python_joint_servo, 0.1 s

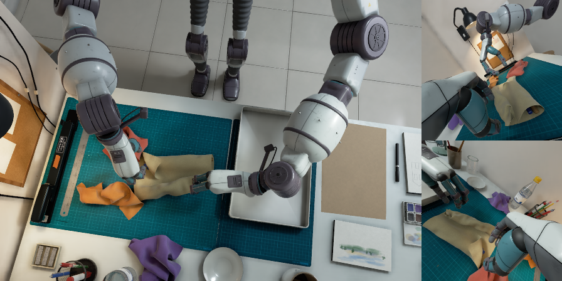R joints 49 27 -32 91 37 -84 19, 733 -164 103, -26 2 -96, 94 22 -25, 40, tips 22 28 153, 30 88 154, 6 88 154. L joints 60 29 -53 65 112 -53 -78, 777 56 63, 8 -42 -90, -19 88 -43, 52, tips 21 -22 153, 30 -94 155, 5 -94 155. Torso joints 529. Base. Camera 924 79 1038, -29 -3 -96, -14 99 1
right.servo_j([0.861, 0.476, -0.566, 1.587, 0.654, -1.459, 0.328])
right.gripper.move(0.040)
right.move_thumb(0.022, 0.028, 0.153)
right.move_index(0.030, 0.088, 0.154)
right.move_middle(0.006, 0.088, 0.154)
left.servo_j([1.045, 0.506, -0.930, 1.130, 1.958, -0.930, -1.367])
left.gripper.move(0.052)
left.move_thumb(0.021, -0.022, 0.153)
left.move_index(0.030, -0.094, 0.155)
left.move_middle(0.005, -0.094, 0.155)
torso.move(0.529)
base.move(0.000, 0.000, 0.000)

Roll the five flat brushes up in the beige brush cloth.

right.move_middle(0.006, 0.089, 0.154)
left.servo_j([1.061, 0.553, -1.008, 1.242, 1.848, -0.847, -1.201])
left.gripper.move(0.059)
left.move_thumb(0.021, -0.017, 0.153)
left.move_index(0.030, -0.099, 0.155)
left.move_middle(0.005, -0.099, 0.155)
